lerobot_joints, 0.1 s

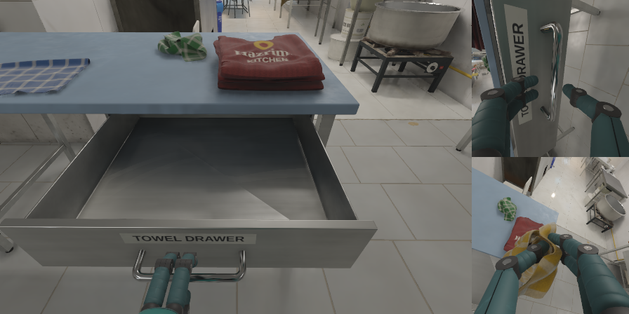R joints 113 46 -50 77 58 -94 109, 619 -127 1381, 82 -4 -57, 26 -87 42, 0, tips 0 -9 146, 12 4 148, -12 6 147. L joints 34 30 -93 111 -32 -90 103, 328 73 714, 84 -2 -54, -54 1 -84, 35, tips 0 27 145, 12 -26 147, -12 -25 146. Torso joints 488. Base. Head 0 40. Camera 193 0 1055, 76 0 -64, 0 -100 0
{"right_j1.pos": 112.6, "right_j2.pos": 46.0, "right_j3.pos": -49.7, "right_j4.pos": 76.8, "right_j5.pos": 57.6, "right_j6.pos": -94.3, "right_j7.pos": 109.1, "right_grip.pos": 0, "right_thumb_x.pos": 0.0, "right_thumb_y.pos": -9.3, "right_thumb_z.pos": 145.8, "right_index_x.pos": 11.5, "right_index_y.pos": 4.2, "right_index_z.pos": 147.6, "right_middle_x.pos": -11.5, "right_middle_y.pos": 5.6, "right_middle_z.pos": 146.9, "left_j1.pos": 33.9, "left_j2.pos": 30.0, "left_j3.pos": -93.4, "left_j4.pos": 111.0, "left_j5.pos": -32.4, "left_j6.pos": -90.4, "left_j7.pos": 103.4, "left_grip.pos": 28, "left_thumb_x.pos": 0.0, "left_thumb_y.pos": 26.8, "left_thumb_z.pos": 145.5, "left_index_x.pos": 11.5, "left_index_y.pos": -25.5, "left_index_z.pos": 146.7, "left_middle_x.pos": -11.5, "left_middle_y.pos": -25.4, "left_middle_z.pos": 146.4, "t1.pos": 487.8, "forward.pos": 0.0, "left.pos": 0.0, "turn_left.pos": 0.0, "pan.pos": -0.1, "tilt.pos": 40.1}

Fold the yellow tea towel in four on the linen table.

{"right_j1.pos": 112.6, "right_j2.pos": 45.9, "right_j3.pos": -49.7, "right_j4.pos": 76.8, "right_j5.pos": 57.6, "right_j6.pos": -94.3, "right_j7.pos": 109.1, "right_grip.pos": 0, "right_thumb_x.pos": 0.0, "right_thumb_y.pos": 17.7, "right_thumb_z.pos": 129.8, "right_index_x.pos": 11.5, "right_index_y.pos": -17.9, "right_index_z.pos": 135.2, "right_middle_x.pos": -11.5, "right_middle_y.pos": -15.3, "right_middle_z.pos": 135.8, "left_j1.pos": 34.0, "left_j2.pos": 31.1, "left_j3.pos": -93.4, "left_j4.pos": 115.0, "left_j5.pos": -31.5, "left_j6.pos": -92.6, "left_j7.pos": 101.9, "left_grip.pos": 29, "left_thumb_x.pos": 0.0, "left_thumb_y.pos": 27.1, "left_thumb_z.pos": 145.9, "left_index_x.pos": 11.5, "left_index_y.pos": -25.7, "left_index_z.pos": 146.7, "left_middle_x.pos": -11.5, "left_middle_y.pos": -26.0, "left_middle_z.pos": 146.4, "t1.pos": 488.0, "forward.pos": 0.1, "left.pos": 0.0, "turn_left.pos": 0.0, "pan.pos": -0.1, "tilt.pos": 40.1}
